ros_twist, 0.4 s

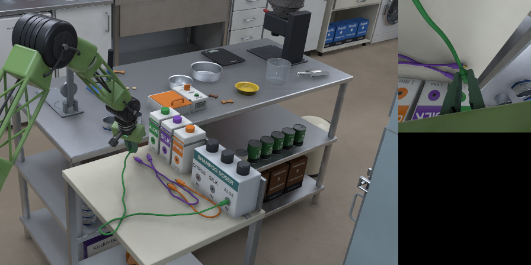R 899 210 51, 32 14 -94, -39 92 0, 14. Base. Camera -179 -986 1053, 67 55 -49, 67 -74 9

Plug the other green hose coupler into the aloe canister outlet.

twist: {linear: {x: 0.055, y: 0.021, z: 0.009}, angular: {x: 0.01, y: -0.05, z: -0.71}}
gripper: {position: 0.000}
cmd_vel: {linear: {x: 0.000, y: 0.000}, angular: {z: 0.000}}
